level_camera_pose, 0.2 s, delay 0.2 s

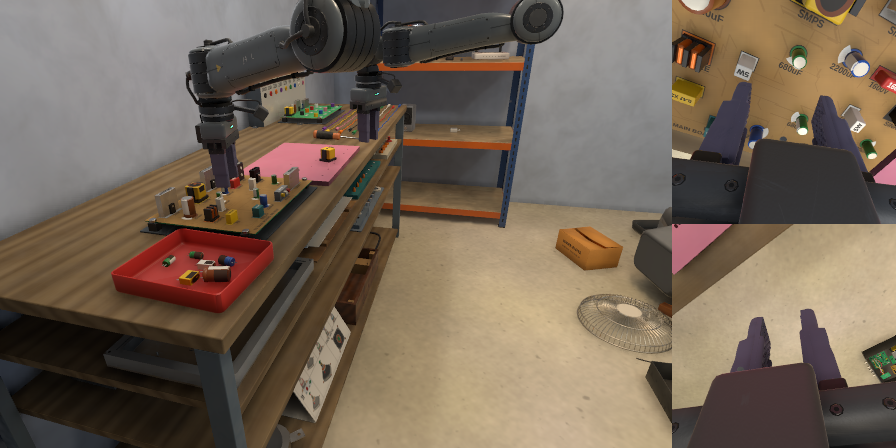R 78 255 1079, 0 100 -1, 63 0 77, 28. L -242 282 852, 0 100 0, 5 0 100, 54. Base. Camera 1127, -1 43 90, 100 3 0
R520564520500600499563500577028 L439571463500600500505500600054 B500500500

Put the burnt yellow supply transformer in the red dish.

L420570469500600501529499596054
